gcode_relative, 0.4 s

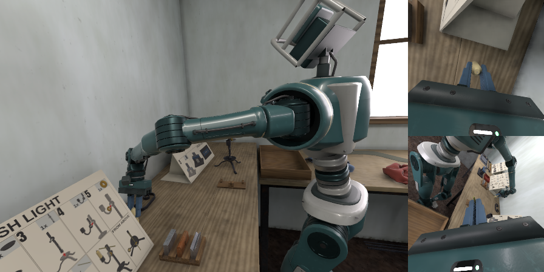R 356 -314 331, -33 87 -35, 39 47 79, 3. L 499 490 63, -15 28 -95, 88 47 -1, 19. Base. Camera -128 755 498, 66 -70 -25, -74 -67 -7

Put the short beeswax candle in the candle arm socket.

T1 G91 G1 X0.0 Y0.0 Z0.0 A0.0 B0.0 C0.0 S0.0
T2 G91 G1 X0.1 Y-5.8 Z54.4 A0.0 B-0.1 C0.9 S1.4
